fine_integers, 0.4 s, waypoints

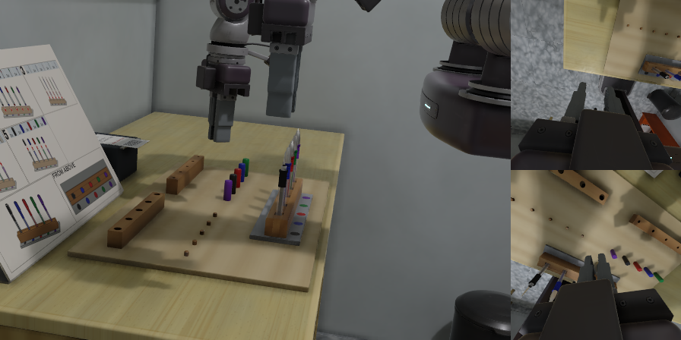R 486 17 147, 2 2 -100, 65 -76 0, 10. L 347 321 256, 0 0 -100, 1 -100 0, 34. Base. Camera 256 1071 369, 15 -96 -25, -98 -17 9
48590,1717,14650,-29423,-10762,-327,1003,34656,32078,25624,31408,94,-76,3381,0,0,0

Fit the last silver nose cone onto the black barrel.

38819,9264,17505,-26378,-16907,-214,5,34653,32096,25622,31404,94,-59,3381,12,0,5
